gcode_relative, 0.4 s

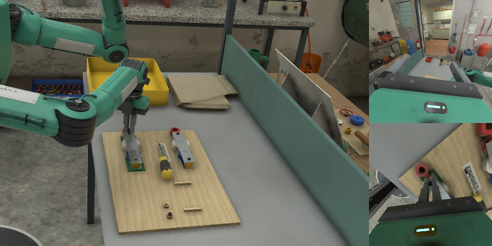R 528 172 897, -1 1 -100, 99 -11 -1, 9. L 522 144 1378, 68 -73 -7, -73 -65 -22, 110. Camera 788 -1147 1665, -5 88 -48, 99 12 11

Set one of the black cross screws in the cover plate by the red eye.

T1 G91 G1 X-0.3 Y-0.5 Z-3.8 A0.0 B0.0 C0.0 S0.0
